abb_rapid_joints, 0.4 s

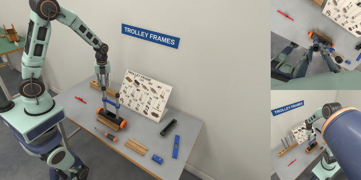R joints 27 17 14 122 -6 41 -54, 411 -101 304, 1 0 -100, 71 -71 0, 28. Torso joints 436. Base. Camera -261 -759 974, 69 41 -60, 55 -83 6
MoveAbsJ [27.4,17.3,14.1,122.1,-6.1,40.9,-54.3], vmax, fine, tool0;
g_MoveTo 28.2;
Set_torso [436.3];
Set_base [0.0,0.0,0.0];

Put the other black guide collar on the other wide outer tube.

MoveAbsJ [27.4,17.4,14.0,122.3,-6.1,40.6,-54.2], vmax, fine, tool0;
g_MoveTo 38.4;
Set_base [0.0,0.1,0.0];
